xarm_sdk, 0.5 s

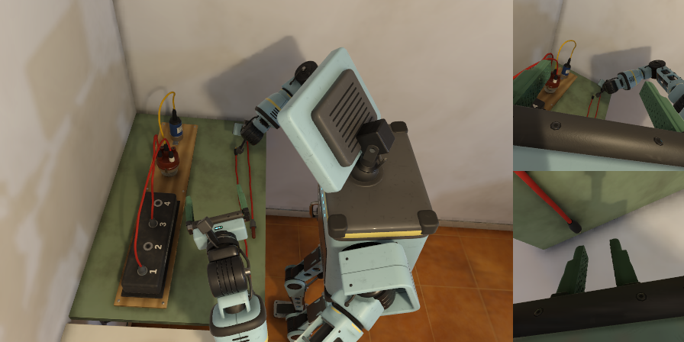R 345 -591 88, 19 -76 -63, 97 6 22, 29. L 406 100 534, 21 -97 -7, -96 -22 19, 110. Base. Camera 359 615 1266, -5 -63 -77, -100 -2 9
right.set_servo_cartesian([344.5, -590.7, 87.5, 160.5, 48.3, 78.7])
right.set_gripper_position(221)
left.set_servo_cartesian([405.6, 99.9, 534.5, 110.2, -78.0, -7.6])
left.set_gripper_position(850)
base.move(0.0, 0.0, 0.0)

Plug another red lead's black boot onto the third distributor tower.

right.set_servo_cartesian([321.4, -644.3, 63.2, 180.9, 49.6, 96.6])
left.set_servo_cartesian([405.7, 99.9, 534.3, 110.3, -78.0, -7.6])
